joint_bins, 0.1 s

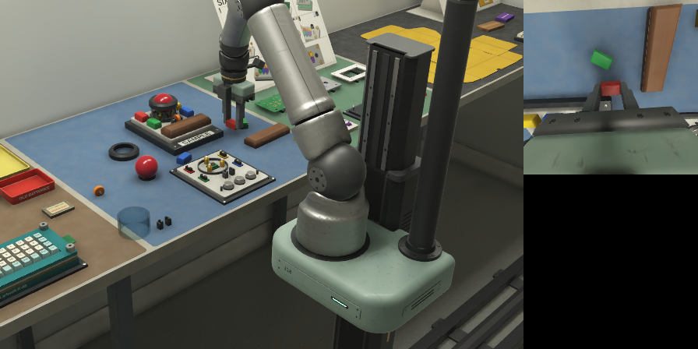R joints 93 38 -25 95 19 52 52, -158 -514 36, 0 0 -100, -4 100 0, 35. Torso joints 448. Base. Camera 1028 763 883, -62 -61 -50, -71 70 3

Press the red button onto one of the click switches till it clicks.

125 124 127 130 126 130 130 0 128 128 128 128
